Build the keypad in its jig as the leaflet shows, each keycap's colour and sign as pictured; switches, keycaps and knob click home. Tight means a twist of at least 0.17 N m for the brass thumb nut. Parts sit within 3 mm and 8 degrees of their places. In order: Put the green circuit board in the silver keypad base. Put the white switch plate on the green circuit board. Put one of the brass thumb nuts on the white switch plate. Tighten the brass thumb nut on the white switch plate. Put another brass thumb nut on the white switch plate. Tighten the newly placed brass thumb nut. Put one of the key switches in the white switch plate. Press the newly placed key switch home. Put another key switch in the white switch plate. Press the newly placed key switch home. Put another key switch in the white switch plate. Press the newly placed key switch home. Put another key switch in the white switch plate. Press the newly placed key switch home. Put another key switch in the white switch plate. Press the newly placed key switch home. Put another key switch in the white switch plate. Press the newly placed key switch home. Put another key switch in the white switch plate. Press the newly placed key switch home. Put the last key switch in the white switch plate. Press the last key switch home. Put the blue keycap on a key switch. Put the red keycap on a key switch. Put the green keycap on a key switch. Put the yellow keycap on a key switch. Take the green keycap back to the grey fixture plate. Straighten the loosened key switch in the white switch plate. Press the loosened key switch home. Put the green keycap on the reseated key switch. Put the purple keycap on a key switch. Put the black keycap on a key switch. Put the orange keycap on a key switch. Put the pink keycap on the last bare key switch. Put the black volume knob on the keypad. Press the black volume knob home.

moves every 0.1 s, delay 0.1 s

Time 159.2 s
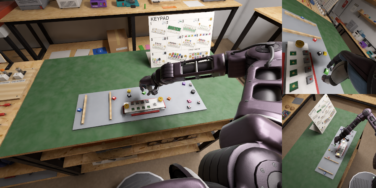C552 R505624352498600500421498562013t512521604i513557606m505536562r491534556l482533550e579549316 E476552

R497501514501482501500e488498507
R496501514501482501500e497515503
R496503515501479500500e499531503
R496505520500472500500
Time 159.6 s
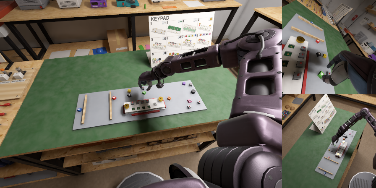C552 R504623359497600501408497540013t512521604i513557606m505536562r491534556l482533550e574546319 E476552

R495506521500470501500
R494508516500476503500
R496508508501486502500
R498505502501494501500
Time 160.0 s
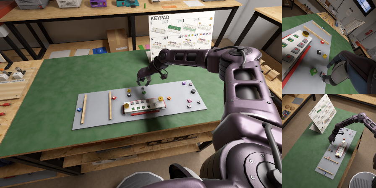C552 R502625366495600499400495506013t512521604i513557606m505536562r491534556l482533550e568558322 E476552

hold
hold
hold
R500505499e497501501
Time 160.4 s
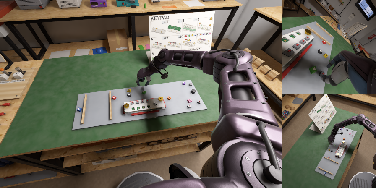C552 R502627367494600500400494501013t512521604i513557606m505536562r491534556l482533550e566560322 E476552

R500511499500502500500e497503500
R500513499
R500512498
R500506499
